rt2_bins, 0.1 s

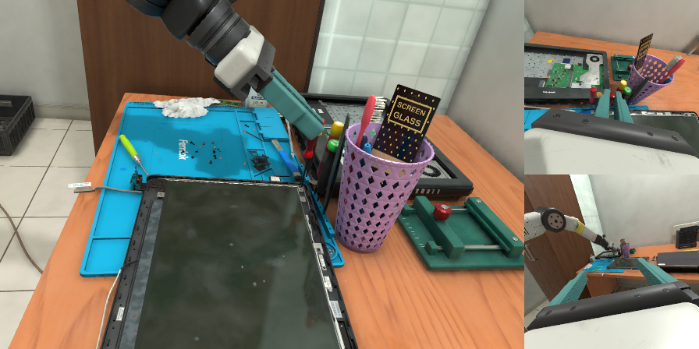R 562 -24 256, 30 95 -7, 95 -30 1, 110. L 804 685 113, 66 44 -61, 56 -83 0, 11. Camera 1041 243 343, -48 69 -54, 77 62 12

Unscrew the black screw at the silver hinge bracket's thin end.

0 128 128 128 128 128 128 0 128 128 128 128 128 143 255
